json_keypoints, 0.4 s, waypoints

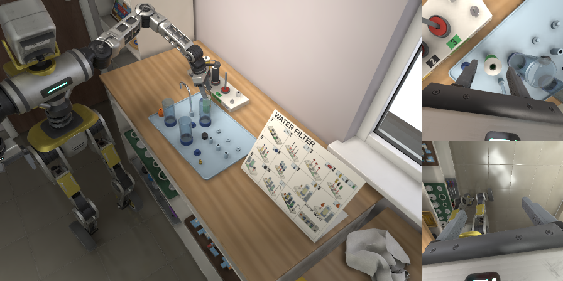R 288 -283 298, 0 0 -100, 0 -100 0, 110. L 311 569 130, 23 12 -97, 46 -89 0, 58. Base. Camera 1129 -305 1111, -45 50 -74, 74 67 0
{"right": {"points": [288.1, -283.1, 418.2, 288.2, -218.1, 298.2, 288.0, -348.1, 298.2]}, "left": {"points": [283.1, 554.2, 245.5, 328.5, 533.9, 129.5, 292.6, 603.5, 129.7]}, "base": [0.0, 0.0, 0.000]}

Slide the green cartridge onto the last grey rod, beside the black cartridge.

{"right": {"points": [287.7, -283.3, 418.2, 287.9, -218.2, 298.2, 287.7, -348.2, 298.2]}, "left": {"points": [284.2, 552.2, 237.3, 329.6, 531.5, 121.3, 294.2, 601.3, 121.4]}}
